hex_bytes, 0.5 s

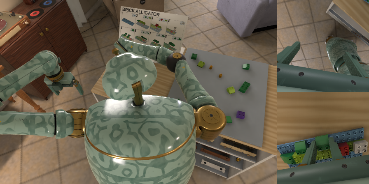R -147 816 711, -1 100 0, 97 1 -23, 30. L -401 661 477, 0 100 0, 100 0 -5, 110. Base. Camera 857, -9 82 56, 99 11 0

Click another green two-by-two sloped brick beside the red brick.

7767FB899800800800FFF800800800800800800000800800800
